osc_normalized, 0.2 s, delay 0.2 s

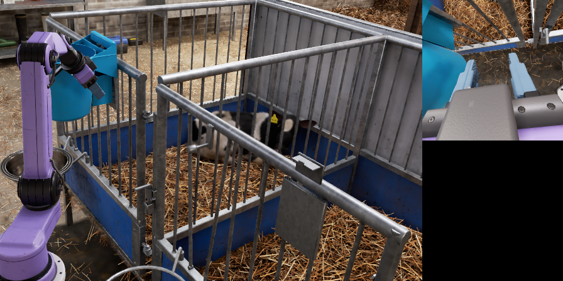R 385 465 1184, 56 26 -79, 8 -96 -26, 48. Camera -174 -820 1725, 56 69 -46, 80 -60 7

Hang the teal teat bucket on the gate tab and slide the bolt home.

[-0.058, 0.193, 0.196, 0.022, -0.017, 0.063, -0.03]
